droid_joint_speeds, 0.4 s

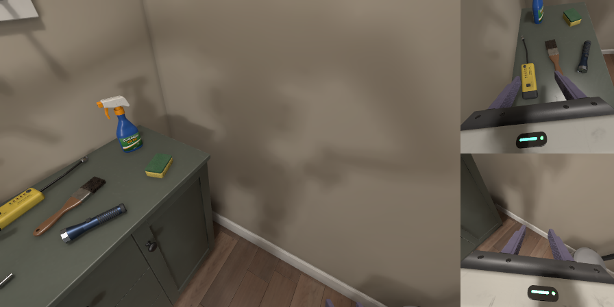R joints -42 37 -20 128 -36 -41 -115, 327 -250 759, 79 0 -62, 0 -100 0, 60. L joints -33 68 49 73 102 -72 -56, 405 659 956, 63 -22 -75, -33 -94 0, 92. Torso joints 387. Base. Head 6 40. Camera 155 9 1366, 76 7 -64, 10 -100 0

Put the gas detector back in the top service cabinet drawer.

[0.00, 0.00, 0.00, 0.00, 0.00, 0.00, 0.00, 0.53, -0.29, -0.44, 0.62, 0.92, -0.28, -0.29, 0.53, 0.28, 0.000, 0.000, 0.000, 0.000, 0.00, 0.00]
